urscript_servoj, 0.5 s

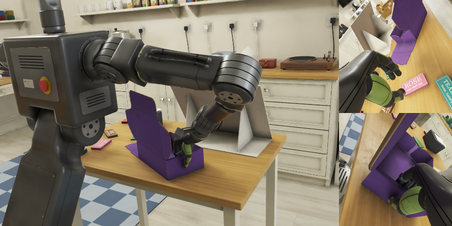R joints 44 83 -87 124 97 -24 -55, 273 -236 844, 3 7 -100, 29 95 8, 4, tips 16 39 123, 21 59 125, 4 58 124, -12 56 121, -28 56 109. L joints 51 101 -81 124 137 -38 -84, 287 300 950, 8 -19 -98, -33 92 -21, 26, tips 15 -26 124, 24 -67 125, 6 -67 125, -10 -40 66, -21 -39 60. Torso joints 473. Base. Camera -544 -831 1335, 75 59 -29, 60 -80 -8
servoj([0.7598, 1.4558, -1.5203, 2.1673, 1.6903, -0.4225, -0.9516]) # right
rq_move(244) # right
set_thumb([0.016, 0.039, 0.123]) # right
set_index([0.021, 0.059, 0.125]) # right
set_middle([0.004, 0.058, 0.124]) # right
set_ring([-0.012, 0.056, 0.121]) # right
set_little([-0.028, 0.056, 0.109]) # right
servoj([0.8956, 1.7595, -1.4057, 2.1599, 2.3860, -0.6628, -1.4644]) # left
rq_move(186) # left
set_thumb([0.015, -0.026, 0.124]) # left
set_index([0.024, -0.067, 0.125]) # left
set_middle([0.006, -0.067, 0.125]) # left
set_ring([-0.010, -0.040, 0.066]) # left
set_little([-0.021, -0.039, 0.060]) # left
set_torso([0.473])
set_base([0.000, 0.000, 0.0000])

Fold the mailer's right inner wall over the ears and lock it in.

servoj([0.7712, 1.4375, -1.4961, 2.1147, 1.8147, -0.4949, -1.1044]) # right
rq_move(255) # right
set_thumb([0.015, 0.059, 0.114]) # right
set_index([0.020, 0.046, 0.120]) # right
set_middle([0.004, 0.054, 0.122]) # right
set_ring([-0.012, 0.054, 0.120]) # right
servoj([0.8954, 1.7588, -1.4050, 2.1596, 2.3847, -0.6630, -1.4629]) # left
rq_move(185) # left
set_index([0.024, -0.066, 0.125]) # left
set_ring([-0.010, -0.040, 0.067]) # left
set_base([0.000, 0.001, 0.0009])
